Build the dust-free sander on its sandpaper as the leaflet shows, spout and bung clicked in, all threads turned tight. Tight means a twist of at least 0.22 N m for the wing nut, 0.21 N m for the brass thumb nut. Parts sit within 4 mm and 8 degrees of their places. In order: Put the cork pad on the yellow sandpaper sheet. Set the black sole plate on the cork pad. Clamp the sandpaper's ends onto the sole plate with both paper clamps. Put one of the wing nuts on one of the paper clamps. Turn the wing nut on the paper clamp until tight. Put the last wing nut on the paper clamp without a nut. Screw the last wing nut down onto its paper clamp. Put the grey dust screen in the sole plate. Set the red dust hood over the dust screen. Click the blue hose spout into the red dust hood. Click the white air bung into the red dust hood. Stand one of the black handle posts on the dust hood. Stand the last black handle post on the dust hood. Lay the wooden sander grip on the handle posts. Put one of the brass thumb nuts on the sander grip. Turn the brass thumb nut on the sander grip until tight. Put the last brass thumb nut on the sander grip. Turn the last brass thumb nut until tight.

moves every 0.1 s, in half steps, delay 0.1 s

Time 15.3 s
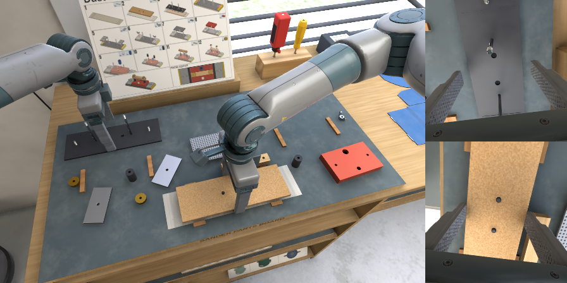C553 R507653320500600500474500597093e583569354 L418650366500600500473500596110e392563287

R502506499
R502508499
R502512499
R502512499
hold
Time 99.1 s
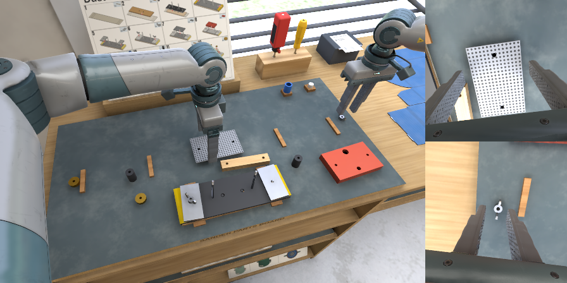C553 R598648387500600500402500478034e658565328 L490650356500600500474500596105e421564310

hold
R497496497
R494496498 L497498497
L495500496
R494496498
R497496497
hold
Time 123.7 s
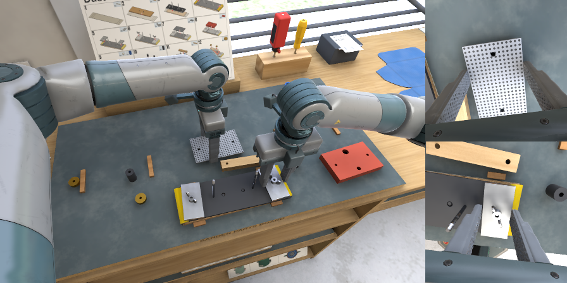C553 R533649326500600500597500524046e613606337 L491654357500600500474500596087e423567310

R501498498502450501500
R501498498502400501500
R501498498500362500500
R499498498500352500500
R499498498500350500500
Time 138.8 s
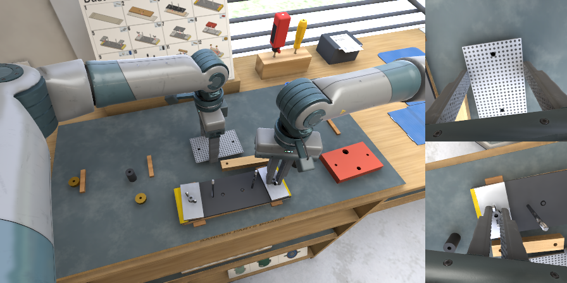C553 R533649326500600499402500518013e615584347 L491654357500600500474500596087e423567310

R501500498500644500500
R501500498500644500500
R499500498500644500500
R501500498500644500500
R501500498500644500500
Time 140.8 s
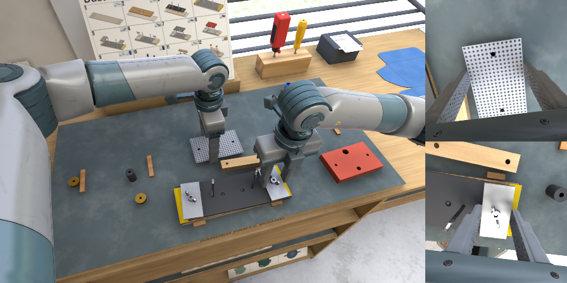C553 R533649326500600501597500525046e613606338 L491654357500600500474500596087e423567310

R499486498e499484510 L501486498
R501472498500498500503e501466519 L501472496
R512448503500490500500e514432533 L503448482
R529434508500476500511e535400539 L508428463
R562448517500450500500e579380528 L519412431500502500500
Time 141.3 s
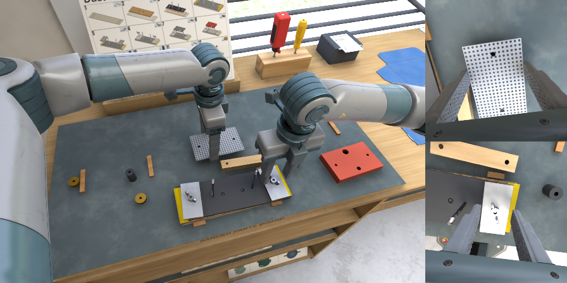C553 R534644327500600501596500528060e613601340 L492649355500600500474500597087e422565310

R592474526498424499513e615388503 L528408406498504499500
R616498532498406499500e638388480 L529418402498506499500
R625508535498400499500e642404461 L528432414
R625510537500398500514e635418446 L519448433
R623510536500398500500e626442433 L513466452
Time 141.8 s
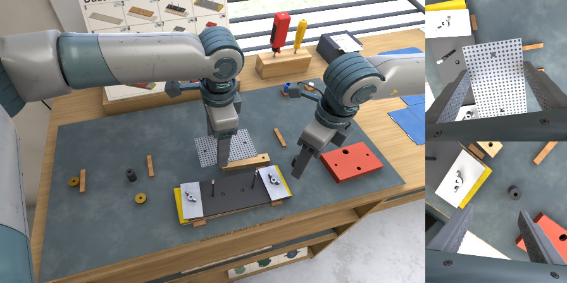C553 R555641333500600500564500577086e636577341 L497632338500600501476499597087e418554309

R619510535500400500510e616458426 L507476467
R619510535500402500500e604462423 L503486480
R617510535500402500507 L501492490500502500500
R605512531501412498500
R588514527501426498500
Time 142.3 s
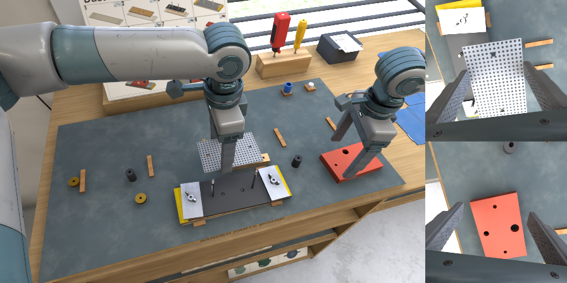C553 R581643341499600500496500600104e661566325 L499628333500600500477500597087e417552309

R558520516501448498500
R531524509
R512520501500488500500
hold
hold
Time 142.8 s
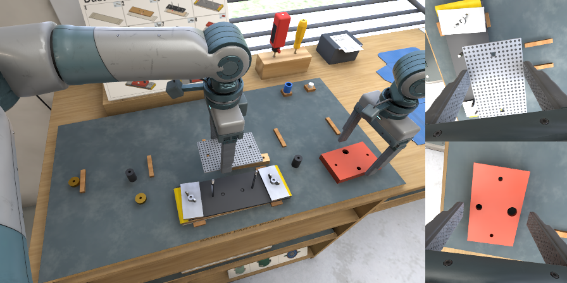C553 R591648345499600499467500594104e669565317 L499628333500600500477500597087e417552309

hold
R499498498
hold
hold
hold
R497498497
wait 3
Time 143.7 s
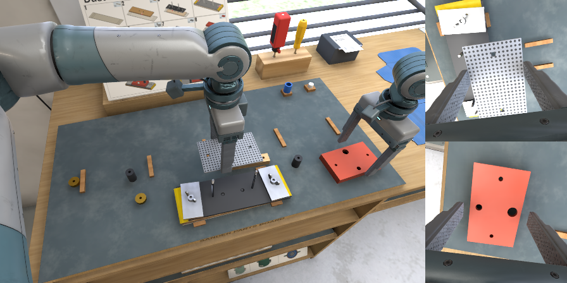C553 R591648345499600499467500594104e669565317 L499628333500600500477500597087e417552309

L501498488
L505500476
L508502457e500498500
L510506443
L510506441
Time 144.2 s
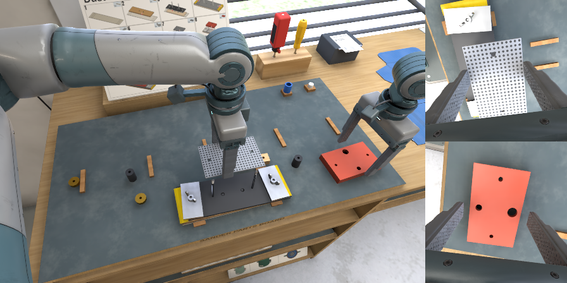C553 R590648345499600499467500594104e669565317 L500628329500600500477500597087e417552309

L509506444
L507504458
L504504470
hold
L500502492
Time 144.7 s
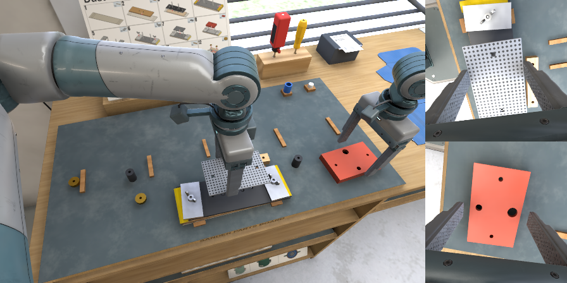C553 R590648344499600499467500594104e669565317 L502630320500600500477500597087e418552309

L499504496
L499510496
L499514498
L499514498
L499510498
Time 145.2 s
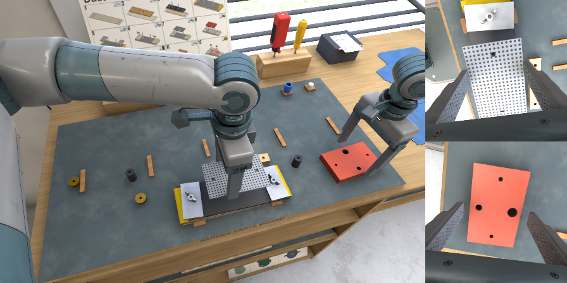C553 R590648344499600499467500594104e669565317 L502632319500600500477500597087e418554309

L499504498
hold
hold
R499504498 L499508498
R497512497502500499500 L499520498
R497524497502502499500 L499536498
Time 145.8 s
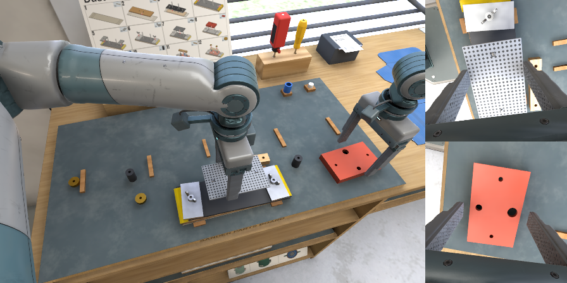C553 R590648344499600499467500594104e669565317 L502633319500600500477500597087e418555309

R495530496 L499550498
R497528497 L499558498
R497520497 L499562498
R499510498 L499556498
L499552496
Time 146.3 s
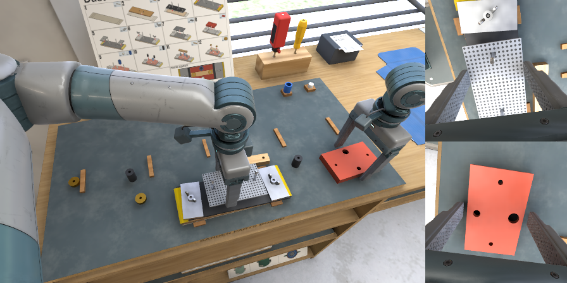C553 R590654344500600500468500595104e668567317 L502644319500600500477500597087e418562309

L499538498
L499528498
L499514498
hold
hold
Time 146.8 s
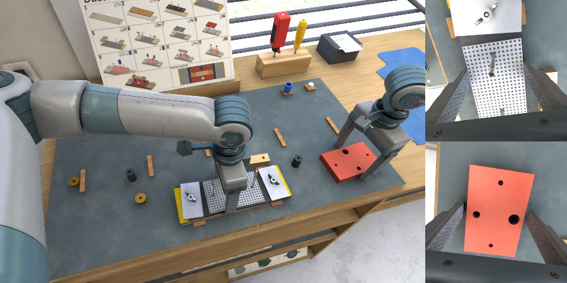C553 R590655344500600500468500595104e668568317 L502652319500600500477500597087e419568308

R499498498500500500472
hold
hold
R499498498
hold
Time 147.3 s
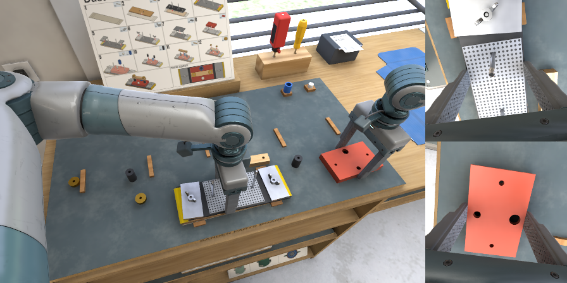C553 R590655344500600500468500595088e668568317 L502652319500600500477500597087e419568308

hold
L499500498500500500517
hold
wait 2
R499492498 L501492498
R499480498 L499480498e499480504
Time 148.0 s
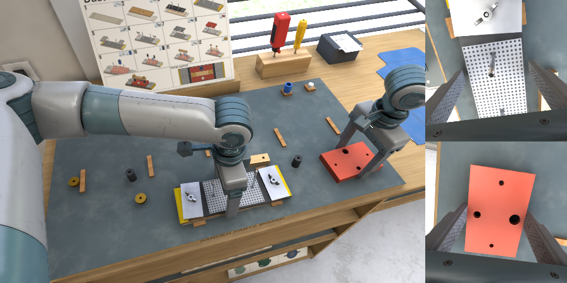C553 R590655344500600500468500595088e668568317 L502653319500600500477500597104e419568308

R497456497 L499456498
R495428496 L499428498
R468410495e483468524 L499402498
R428412490500502500500 L497382497
R386428485501504498500 L472392503500500500488
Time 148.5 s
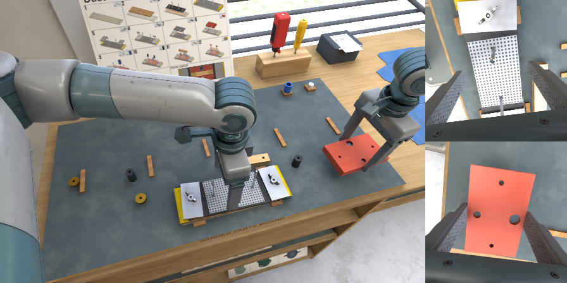C553 R587643344500600500468499595088e669565318 L502640319500600500477500597104e418561309

R360444482 L432420512
R346454480500504500500e364500608 L393466520498500499487
R340458478500504500500 L364506525
R340458476500504500500 L354534526500500500486
R342458477500504500500 L349548527
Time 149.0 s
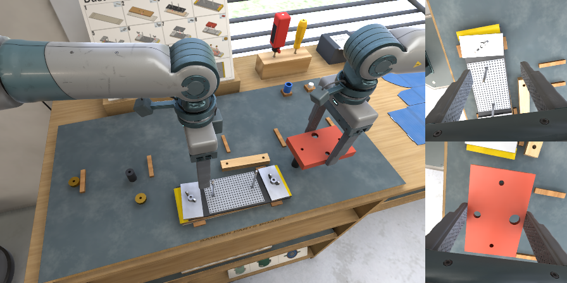C553 R557632341501600500471500596088e645563339 L484629323500600500477500597065e405551300

R342460477499504502500 L349552527500500500487e415524410
R342460477499504502500 L349552527e423522410
R342460477499504502500 L358548525501500502491e437518420
R344460478501504502500 L375544523e452514435
R358472481501504502500 L402534518501500502497e466512451
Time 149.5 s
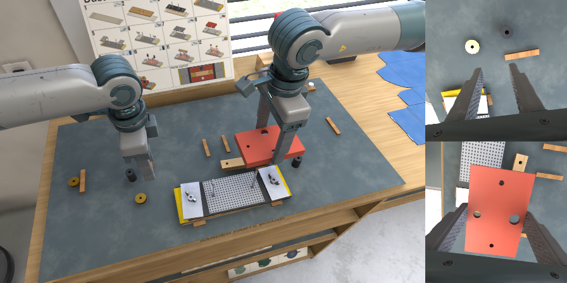C553 R523624336501600500474500597088e609561353 L452640329501600500477501597042e386556281

R382494484501504502500 L432522512
R418516488 L460510508
R457528492
R487526496
L502498499
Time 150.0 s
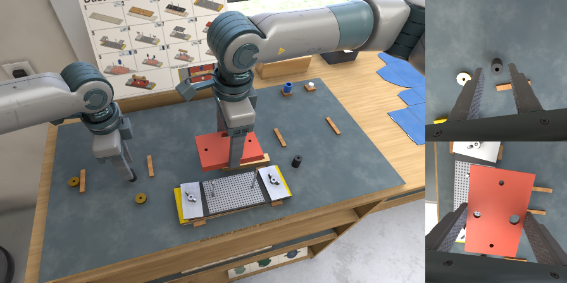C553 R503625334500600500476500597088e585561355 L440644332500600500477500597039e381557273

R502506499
hold
hold
hold
hold
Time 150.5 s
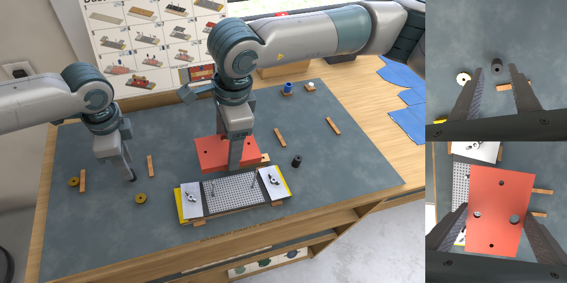C553 R502627334500600500476500597088e584563355 L440644332500600500477500597039e381558273

hold
R506496500 L504498499
R509496498 L506496500
hold
L506496500
R502498499
hold
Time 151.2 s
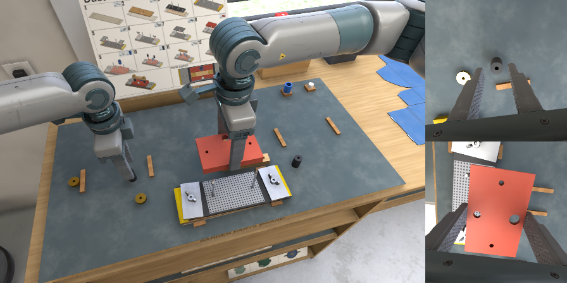C553 R503626334500600500476500597088e585563355 L440644332500600500477500597039e382558273

hold
R503498497
R505498489
R508500477
R513502462
R517504447
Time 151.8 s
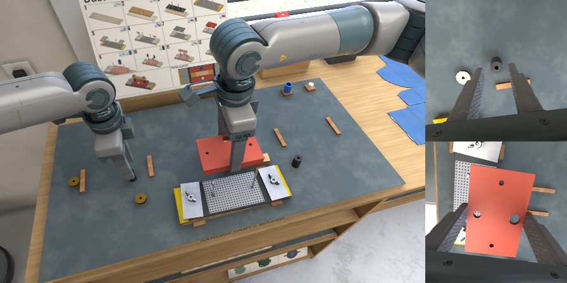C553 R503627333500600500476500597088e585563355 L440644332500600500477500597039e382558274

R516506442498502499500
R515506446
R511504460
R507502473
R506500485500500500500
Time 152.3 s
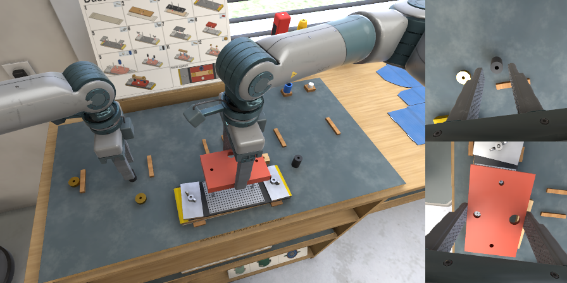C553 R506628322500600500477500597088e584565355 L440644332500600500477500597039e382558274

R504500493
R503504497
R502508499
R502512499
R502514499
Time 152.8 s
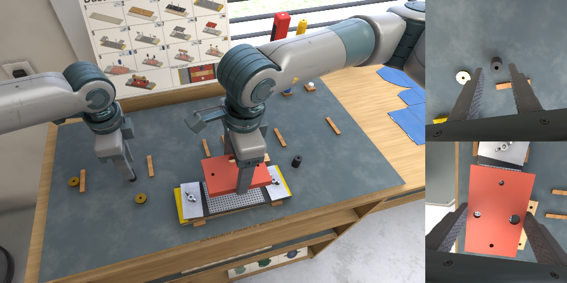C553 R507630320500600500477500597088e584566355 L440644332500600500477500597039e382558274

hold
R502506499
hold
hold
hold
